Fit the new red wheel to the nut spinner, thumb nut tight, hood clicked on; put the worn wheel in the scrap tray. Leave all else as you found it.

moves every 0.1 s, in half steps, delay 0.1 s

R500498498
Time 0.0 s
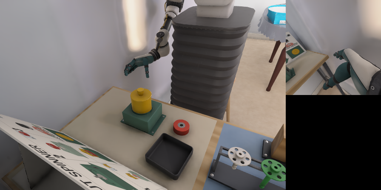C537 R482616445474548416403486522096t515488623i521606624m504606625r487607622l472604602e544553541

Rm500498500
Ri498500500m500481499r500489501l500498501
Ri496500500m500456485r500458494l502476507
Ri495500500m502444462r502436467l506446496
Rm502457456r503448447l507438468
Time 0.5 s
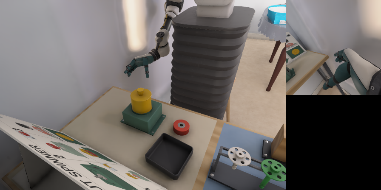C537 R482616445474548416403486522087t515488623i518605624m504574618r487579621l473591608e544553541

Ri498500500m502481468r502476454l504461454
Rm501495486r501496475l502487462
Rm500499493r500500493l500501483
Rt500501500i499499500m500500495r500500496
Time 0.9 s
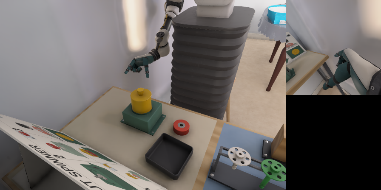C537 R482616445474548416403486522072t515488623i516605624m506544579r490540569l478539563e544553541

R502484498t500511501i499489501l501500498
R500464498t500512501r500500499
R500436498t500515501i500485501
R500414496t500513500i500487500
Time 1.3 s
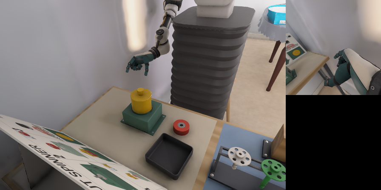C537 R482611445474548416403486522056t515498624i515595625m506544574r490540566l479539560e542551542

R502412496t500513500i500487500
R500428496t500508500i500494500l500500499
R500500498500500500500t501525497i502477497m500500497r500501498l500500498
Rt503541489i505462489r500500497l500500497
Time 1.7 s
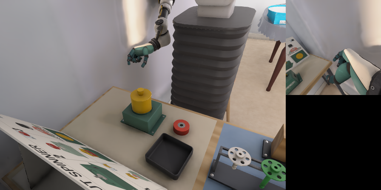C537 R482601445474548416403486522036t515512624i515581625m506544574r490540566l479539560e533544548

R500496498t504547483i506456483m500500497r500500497l501500497
Rt503531487i503472487m500500497r500500497
Rt502516493i501486494m500500497r500500497l501501497
Rt499479506i497522507m500500503r500500502l500500502
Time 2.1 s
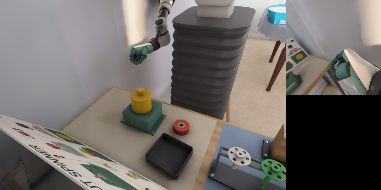C537 R482600445474548416404486523000t516543618i519551619m506544570r490540562l479539556e533544548

Rt499470506i498529507m500500505r500500502l500500502
hold
Ri497514501r500500502l500500502
hold
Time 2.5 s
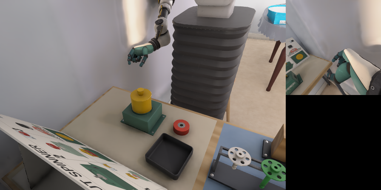C537 R482600445473547416404486523030t515516624i518579626m506544574r490540564l479539558e533544548

Rr500500502
Ri499500500
Rt500501500i500499500 B500502499
B500508497
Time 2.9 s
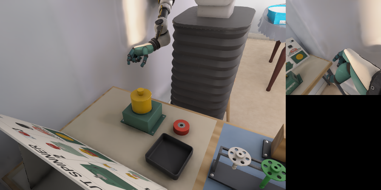C537 R482600445473547416404486523034t515513624i515581626m506544574r490540566l479539559e533544548

B500518495
B500528492
B499537489
B499545487
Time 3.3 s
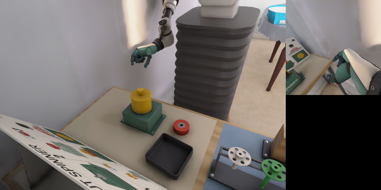C537 R489601442472548417404486524033t515514624i515580626m506544574r490540566l479539559e541544545

B500551485
B500556484
B500559483
B500562482
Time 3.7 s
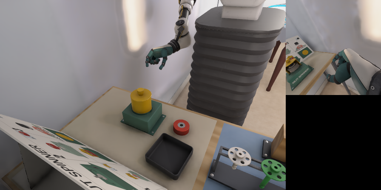C537 R508600434469548418405486528033t515514624i515580626m506544574r490540566l479539559e563544536

B500563481
B499561482
B499559483
B500554484
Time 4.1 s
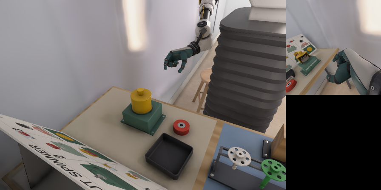C537 R529600424464548420407486533033t515514624i515580626m506544574r490540566l479539559e589544523

B500549486
B500541488
B500534490
B500525493
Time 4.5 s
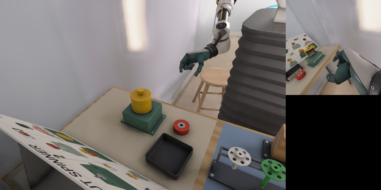C537 R544600416461548421408486537033t515514624i515580626m506544574r490540566l479539559e608544511

B499515496
hold
hold
hold
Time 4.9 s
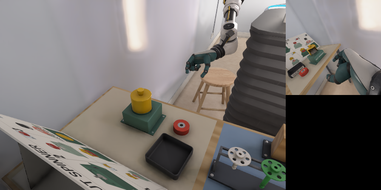C537 R549600413460548422409486538033t515514624i515580626m506544574r490540566l479539559e616544507

hold
hold
hold
hold
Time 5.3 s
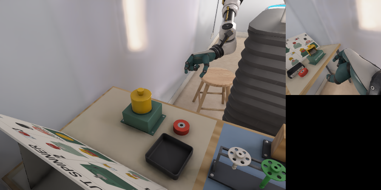C537 R548600414460548422409486538033t515514624i515580626m506544574r490540566l479539559e616544507

hold
hold
hold
R500496494
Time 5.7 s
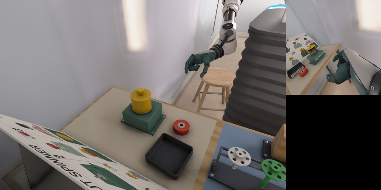C537 R548600414460548422409486538033t515514624i515580626m506544574r490540566l479539559e616544507

R498492488496498502500
R494486480492494506500
R490480472488490508500
R488474466486488510500
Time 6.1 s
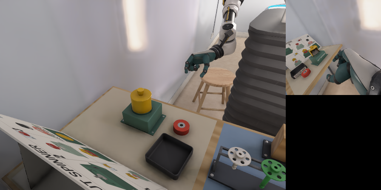C537 R547599411461544419408485536033t515514624i515580626m506544574r490540566l479539559e616545506

R486468458482486510500
R488464452480482512500
R488462444480478512500
R492460440480474512500
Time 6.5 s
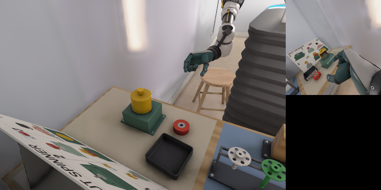C537 R545592403468530410406482528033t515514624i515580626m506544574r490540566l479539559e615549504

R492458438480470512500
R495460436482468510500
R497464436488466508500
R499468436492464508500
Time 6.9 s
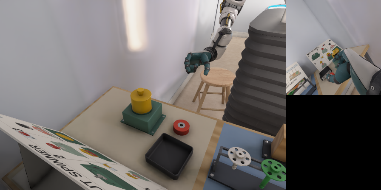C537 R544584390486516402403477510033t515514624i515580626m506544574r490540566l479539559e612555499

R499474436496464506500e482534466
R500482440502468502500e482534462
R496488442508470500500
R488496448516474498500
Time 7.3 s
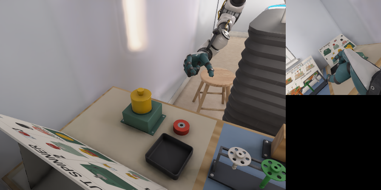C537 R544579378510514402404474486033t515514624i515580626m506544574r490540566l479539559e609562492

R480502452520480496500
R472506458524488494500
R464510464528494492500
R454510470530504490500
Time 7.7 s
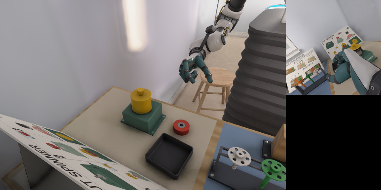C537 R540581369523528407406480471033t515514624i515580626m506544574r490540566l479539559e603568484

R446508478530512490500
R438504486528520490500
R432498493528526492500
R430494499524532492500
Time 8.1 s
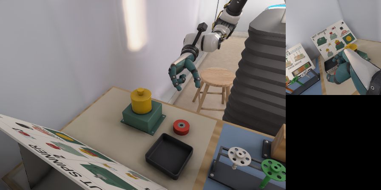C537 R528583366518544412403494477033t515514624i515580626m506544574r490540566l479539559e598573474

R430486507520536494500
R430482513516540494500
R434476517512542496500
R440472518508540498500
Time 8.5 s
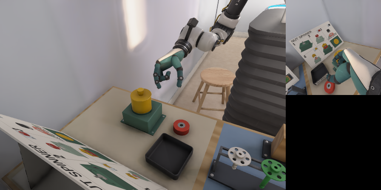C537 R512581368499555417400500502033t515514624i515580626m506544574r490540566l479539559e592576466

R446472520506538500500
R454470520504536500500
R462470520500534500500
R470472518500530502500
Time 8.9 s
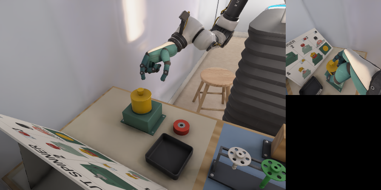C537 R501576374478558422404501528033t515514624i515580626m506544574r490540566l479539559e588577459

R476478514500524502500
R482482510498518502500
R488488508498512502500
R496492504
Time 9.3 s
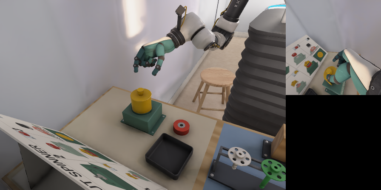C537 R495572377465557426410500543033t515514624i515580626m506544574r490540566l479539559e586578455

hold
hold
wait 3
R502496496
R504494496
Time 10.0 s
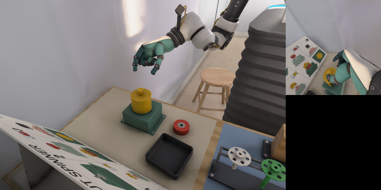C537 R495571377464557426410500544033t515514624i515580626m506544574r490540566l479539559e586578454

hold
hold
hold
R496518488t500505500i500495500
R490538478
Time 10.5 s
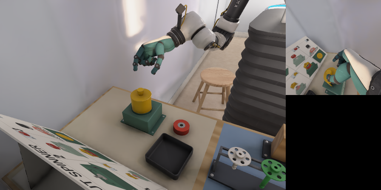C537 R495571377464557426410500544033t515514624i515580626m506544574r490540566l479539559e586578454

R486552468i500494500
R484554466t500504500i500494500
R488548470t500504500i500493500
R492534478t500504500i500493500
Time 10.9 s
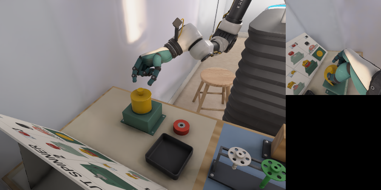C537 R492581372464557426410500544025t515519624i515573626m506544574r490540566l479539559e589579447

R496518488t500504500i500493499
R500508494t500504500i500493500
Rt500504500i500494500
R502498498t500505500i500495500
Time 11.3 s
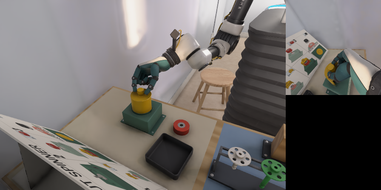C537 R491586369464557426410500544016t515524624i516565626m506544574r490540566l479539559e589580444

R500498498t500505500i500499499
Rt500505500i500499499
R502500498t500506499i501491498
Rt502520493i504478492m500500497r500500498l500500498
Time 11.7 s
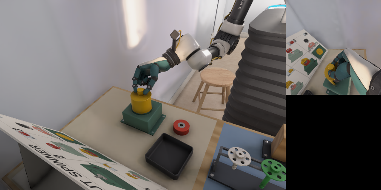C537 R490586369464557426410500544011t515527625i515563625m506544575r490540566l479539559e589580444

R500500498t503532487i506466485r500500497
Rt504535484i507464481m500500497l501500497
Ri506464481m500500497r500500497
Rm500500497r500500497l501501497
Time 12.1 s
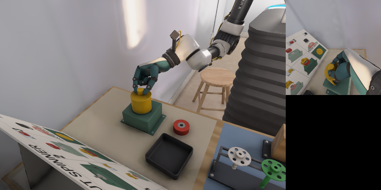C537 R490587369464557426410500544008t516529624i516561625m506544572r490540564l479539557e589580444

R502500498m500500497
Rm500500497r500500497l500500498
Rm500500497r500500497l500500498
R502498498
R502494498m500500497r500501498l500501498
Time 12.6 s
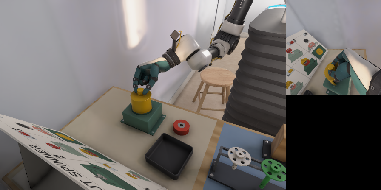C537 R490586369464557426410500544008t516529624i515560625m506544567r490540559l479540553e589580444

R502490498
R502486498
R502482498500500500500m500501498r499501499l500501499
R502478498
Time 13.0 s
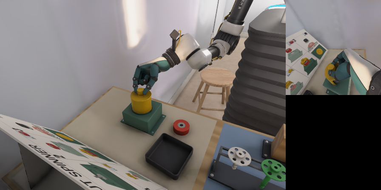C537 R490586368464557426410500544008t515529624i515560625m506544564r491541558l479541552e589580443

R502474500
R502458500r500501499
R496432496
R486412492
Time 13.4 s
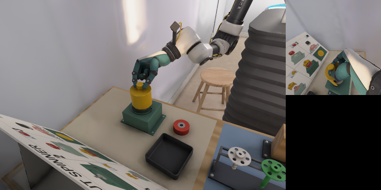C537 R490579368464557426410500544009t515529624i515560625m506545563r490542557l478541551e588580443

R462412480500496500500
R434438467500494500500
R414476457502492500500
R408512455502492500500
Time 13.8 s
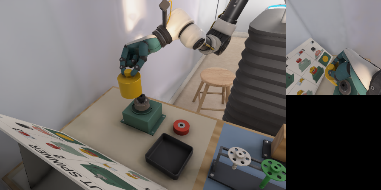C537 R480565364466557425409500542009t515529624i515560625m506545563r490542556l478541551e575576437

R420546461500492500500
R440576470
R462598480
R480606488500498502500
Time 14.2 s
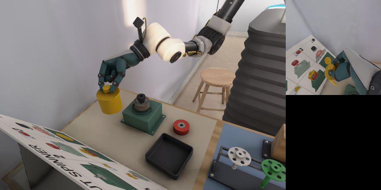C537 R465576356470558424407500537009t515529624i515560625m506545563r490542556l478541551e565571430

R490606494
R498598498
R502578498
R504552500
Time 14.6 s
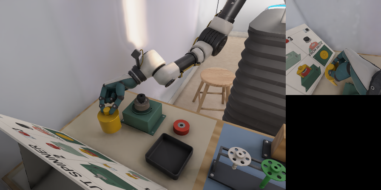C537 R462597355470558424407500536009t515529624i515560625m506545563r490542556l478541551e567571427

R504524500
R504508500
hold
hold
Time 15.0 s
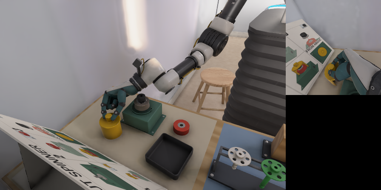C537 R462602355470557424407500536009t515529624i515561625m506545563r490542556l478541551e567571426

Rt503527490i505473488r500501499
Rt501510497i502490497r500501500
Rt500499500i500501500r500499500
Rt500497500i499503500r500499500
Rt500495500i499505500
Rt499485499i499517499m500498503r500500503l500499501
Rt500485500i500520499m500499504r500499504l500498505
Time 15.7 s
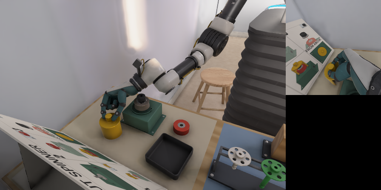C537 R462602355470558424407500536014t516526624i515564626m506545563r490542556l478541551e567571426

Rt500489500i500514499m500499507r500499508l500499504
Rt500496500i500505500m500500506l500499503
Ri500499500m500500506l500500502
Rt500501500m500500504r500500502
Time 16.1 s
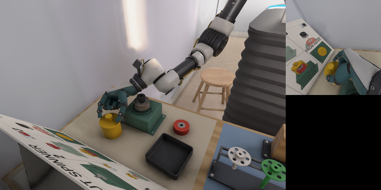C537 R462602355470558424407500536036t515512624i515582625m506544570r490540563l478540555e567571426

R502494500m500500503r500500502l501500502
R502490500
R502472502l501500502
R506454502502502498500
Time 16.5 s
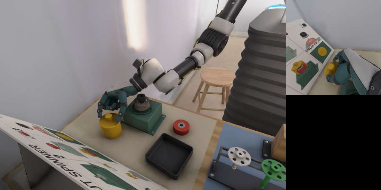C537 R462602355470557424407500536034t515513624i515581625m506544574r490540566l479540558e567571426

R518442506508510492500
R530444510516518484500l500499501
R540452512522522478500
R540464512524524476500
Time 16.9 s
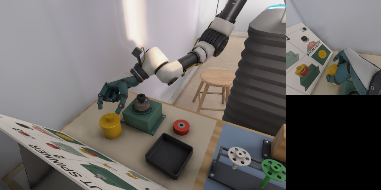C537 R465593356469563429410503542034t515513624i515581625m506544574r490540566l479539559e568572426

R540472514526526476500
R538476514526526478500
R540480514526526478500
R538480512524524478500
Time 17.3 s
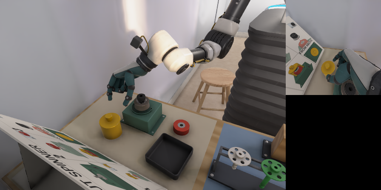C537 R473588360470579446419509558034t515513624i515581625m506544574r490540566l479539560e570571417

R538482512524524476500
R536484512526526476500
R536486512526526476500
R534488512526526478500
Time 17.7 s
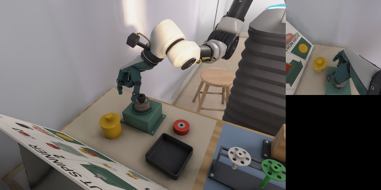C537 R480585363476590465432510573034t515513624i515581625m506544574r490540566l479539560e569567407

R532492512526526476500
R530494510524526476500
R526498508524524478500
R522504506524524478500
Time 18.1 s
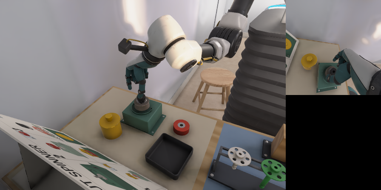C537 R487584366487598484448507585034t515513624i515581625m506544574r490540566l479539560e567560398

R514508504520520482500
R508508504514516486500
R506506502508508492500
hold
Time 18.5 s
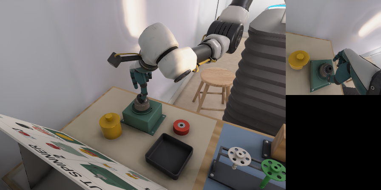C537 R490586367499600499462501592034t515513624i515581625m506544574r490540566l479539560e563553392

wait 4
R502496502
hold
hold
hold
R504506500t500505500i500495500
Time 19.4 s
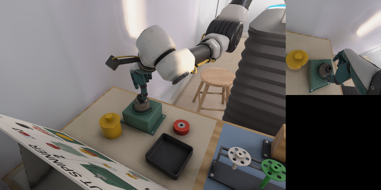C537 R490587368500600500463500593034t515513624i515581625m506544574r490540566l479539560e562553392

R506514500
R506520502
R506516502t500504500i500496500
R506512502i500496500
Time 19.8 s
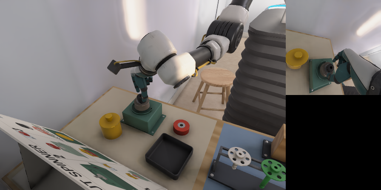C537 R490590368500600500463500593027t515517624i515576625m506544574r490540566l479539560e563553392

R504506500t500503500i500496500
R502502500t500503500i500496500
Rt500503500i500496500
Rt500504500
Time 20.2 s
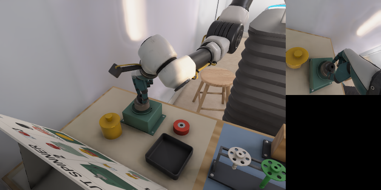C537 R491592368500600500463500593022t516521624i515571625m506544574r490540566l479539560e563554393

Ri500496500
Rt500504500
Ri500497500
Rt500504500i500497500
Rt500499500i500496500
Rt500505499i501495499
Rt501517495i502484495m500500497r500500497l500501498
